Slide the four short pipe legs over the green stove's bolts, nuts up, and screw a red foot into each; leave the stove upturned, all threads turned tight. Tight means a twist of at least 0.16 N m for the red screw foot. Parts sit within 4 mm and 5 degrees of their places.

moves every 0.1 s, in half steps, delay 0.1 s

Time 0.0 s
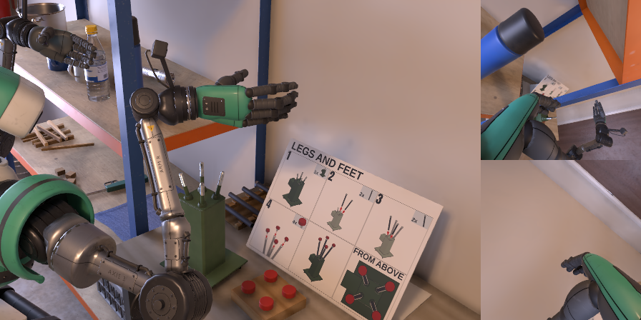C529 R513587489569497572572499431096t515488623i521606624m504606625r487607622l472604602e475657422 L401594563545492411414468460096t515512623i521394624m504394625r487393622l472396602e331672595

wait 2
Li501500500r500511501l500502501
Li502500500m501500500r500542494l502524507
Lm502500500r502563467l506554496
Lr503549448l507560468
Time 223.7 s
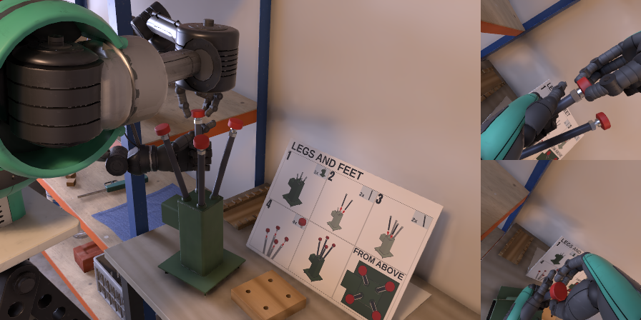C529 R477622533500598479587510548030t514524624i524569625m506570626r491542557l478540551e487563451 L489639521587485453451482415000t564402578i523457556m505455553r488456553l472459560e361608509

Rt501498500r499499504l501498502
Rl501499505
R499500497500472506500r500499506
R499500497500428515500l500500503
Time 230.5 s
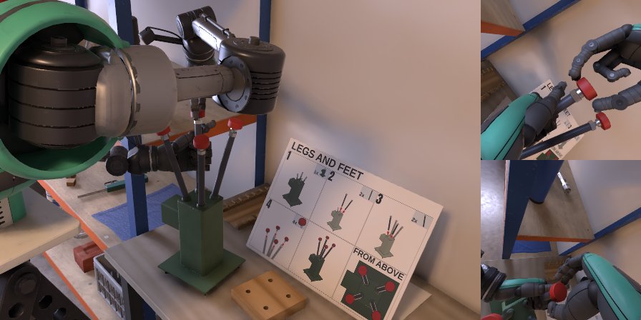C529 R477622533502598479484521596036t515521624i524572625m506572625r490540566l478540558e503567438 L489639521587485453451482415000t563402578i523457556m505455553r488456553l472459560e361608509

R501498498500404522500t500505500i500496500m500495500
R498498499500422517500t500505500m500495500
R499498497498436514500t500504500i500496500m500496500
R499500497499442513500t500506499i499499500m500498499l500500499
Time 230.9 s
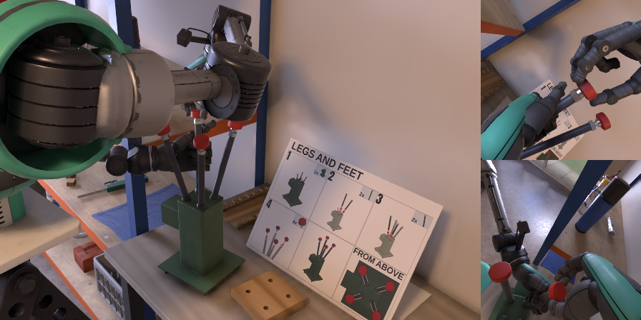C529 R477622532501598479429516569028t516524625i524568625m506568625r490540566l479539560e493569446 L489639521587484453451482415000t563402578i523457556m505455553r488456553l472459560e361608509

R499500497501462509500t501518495i499494498m499493497r500501498l500500497
R498498499502492501500t501528490i498489497m499488495r500500497e489490511
R500498500501526492500r500500497l501500497e543500474
R500498500501554487500t500527490i499490497m500488495r500500497
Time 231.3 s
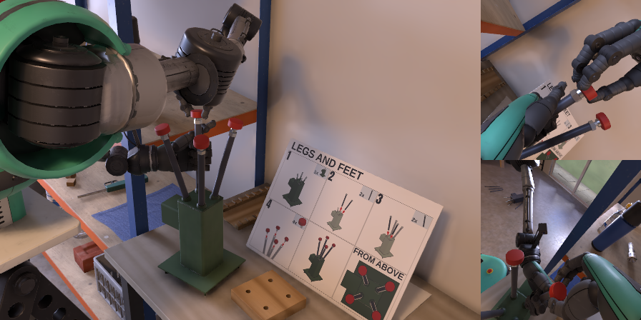C529 R477622532501598479417512554023t517527624i523565624m506566624r490540563l479539557e490567449 L489639521587484453451482415000t563402578i523457556m505455553r488456553l472459560e362608509

R498498499502570486500t500525492m500489496r500500497l501501498
R497498501502582484500t499522493i499492498m500490497r500500497l500500498
R497498501501594481500t499519494i499494498m500492497r500500497l500500498
R498498499502602479500t499513497i499497500m500495499l500500498
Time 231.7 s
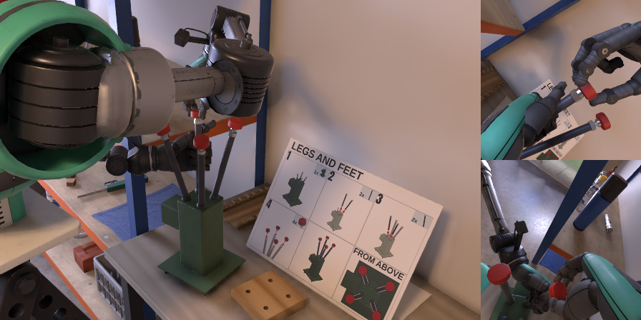C529 R477622532501598478447519583023t516527624i524565624m506566625r490540560l479540555e500567441 L489639521587484453451482415000t563402578i523457556m505455553r488456553l472459560e361608510

R498498499503608477500t500509498i499499500m500496499r500501497l500501498
R498498499503610475500t501507498i499500500m500497499l500501498
R498500499502614475500t501505499m500498499
R500498500502616475500t501503499r500501500
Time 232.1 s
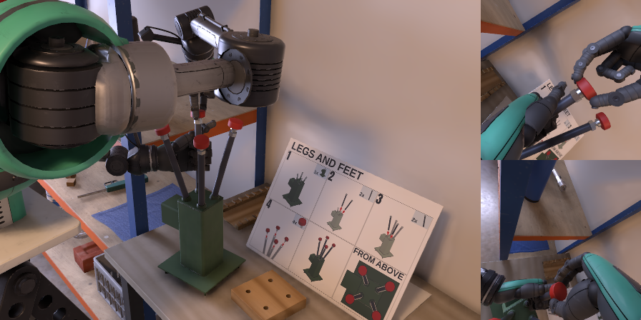C529 R477622532500598479528520594025t514526624i523566625m506567625r490541557l479541552e501562441 L489639521587484453451482415000t563402578i523457556m505455553r488456553l472459560e361608510

R500498500502616475500t501501500i500499500m500499500r500500501l500500501
R498498499501598477500t502500500i501500500m500501500
R497498497500558485500t502499500i500501500
Rt501498500i500503500m500502500
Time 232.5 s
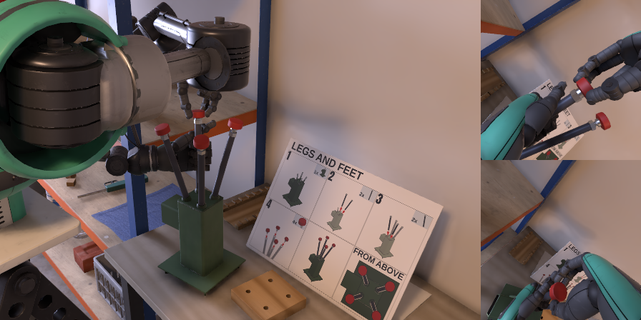C529 R477622533500598479585511551027t514525624i524566625m506568625r491541558l478541552e488562451 L489639521587484453451482415000t563402578i523457556m505455553r488456553l472459560e361608509

R501498496501504498500t500497500i500503500m500502500
Rt500497500i500503500m500503500
Rt500497500m500502500r500499502l500499501
R499500497500496500500t501499500r500498503l501499504
